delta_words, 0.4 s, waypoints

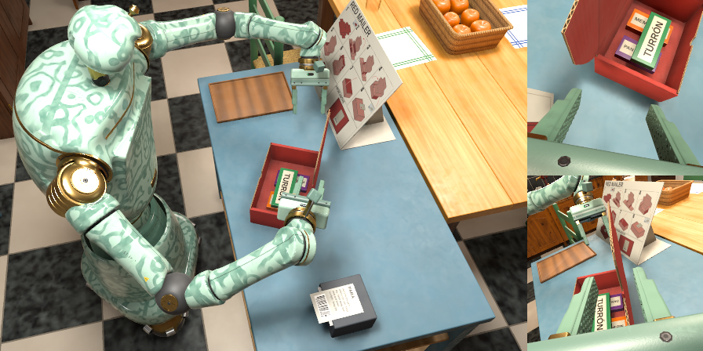R 108 941 642, 24 27 93, 97 0 -24, 40. L 130 1053 990, 0 78 -62, -100 0 1, 72. Base. Camera 1213, 0 82 58, 100 1 0

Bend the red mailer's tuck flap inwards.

R right 11 down 1 away 39 tipaway 0 L right 61 near 14 tipnear 1 ccw 1 B500500500
